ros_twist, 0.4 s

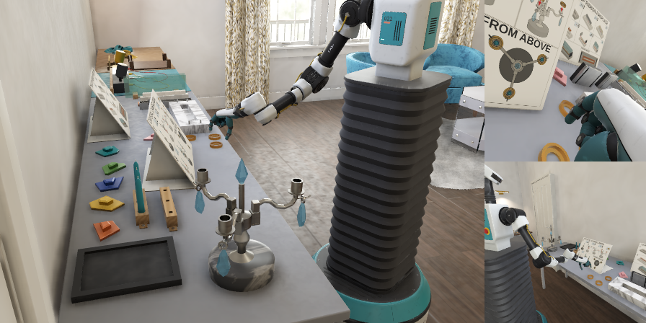R 355 -587 83, 12 -30 -95, 23 -92 32, 47, tips 15 4 124, 15 89 125, 6 43 74, -10 40 66, -21 39 59. Base. Camera 1522 682 697, -66 -64 -40, -70 72 0

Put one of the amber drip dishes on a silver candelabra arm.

twist: {linear: {x: 0.002, y: 0.000, z: -0.001}, angular: {x: 0.00, y: 0.00, z: 0.00}}
gripper: {position: 0.047}
thumb: {thumb_x: 0.000, thumb_y: 0.000, thumb_z: 0.000}
index: {index_x: 0.000, index_y: 0.000, index_z: 0.000}
middle: {middle_x: 0.000, middle_y: 0.000, middle_z: 0.000}
ring: {ring_x: 0.000, ring_y: 0.000, ring_z: 0.000}
little: {little_x: 0.000, little_y: 0.000, little_z: 0.000}
cmd_vel: {linear: {x: -0.004, y: -0.003}, angular: {z: -0.044}}
